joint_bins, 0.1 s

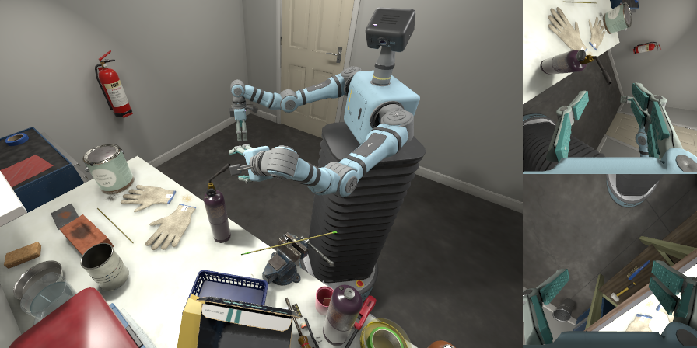R joints 69 0 46 0 -115 0, 552 -212 1125, 0 0 -100, 0 100 0, 120. L joints 71 35 59 75 -106 -150, 555 296 1325, 44 -72 -54, 12 -54 83, 70. Torso joints 489. Camera 524 920 1808, -4 -76 -64, -100 8 -4

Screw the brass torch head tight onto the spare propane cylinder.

done
